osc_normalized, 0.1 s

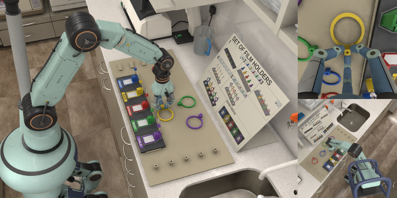R 463 6 29, 0 -8 -100, -87 50 -4, 16, tips 0 -15 148, 13 8 148, -14 9 148. Base. Camera 145 -868 1086, 19 65 -74, 96 -29 -1

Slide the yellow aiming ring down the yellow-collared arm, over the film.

[0.000, -0.001, 0.003, 0.000, 0.000, 0.000, 0.99, 0.000, 0.028, -0.012, -0.031, -0.017, -0.017, 0.033, -0.021, -0.020, 0.000, 0.000, 0.000]
